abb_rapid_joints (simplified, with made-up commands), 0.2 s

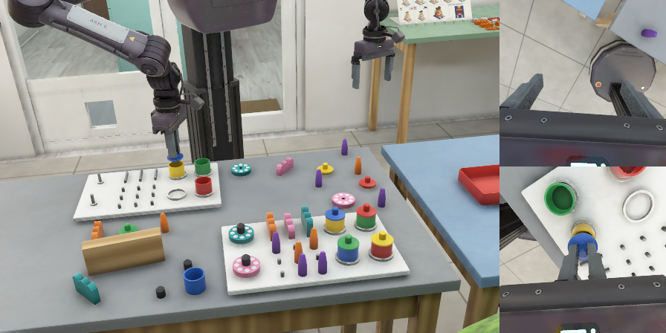R joints 71 79 -117 136 -57 -34 93, 217 -265 91, 0 0 -100, 70 -72 0, 13. L joints -4 104 -22 134 -61 -8 130, 280 349 174, 1 0 -100, 0 -100 0, 110. Torso joints 815. Base. Camera 1392 -647 686, -78 40 -47, 48 87 -5
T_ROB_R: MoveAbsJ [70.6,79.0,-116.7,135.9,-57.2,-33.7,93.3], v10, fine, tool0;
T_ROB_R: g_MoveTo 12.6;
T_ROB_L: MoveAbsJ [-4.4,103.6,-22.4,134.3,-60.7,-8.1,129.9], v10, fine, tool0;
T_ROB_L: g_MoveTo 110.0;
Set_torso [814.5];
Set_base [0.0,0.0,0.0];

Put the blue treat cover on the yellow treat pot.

T_ROB_R: MoveAbsJ [69.2,78.7,-117.3,134.4,-54.6,-34.4,91.2], v60, fine, tool0;
T_ROB_R: g_MoveTo 0.4;
T_ROB_L: MoveAbsJ [-4.4,103.5,-22.4,134.2,-60.7,-8.2,129.9], v20, fine, tool0;
Set_base [-0.1,-0.1,0.0];
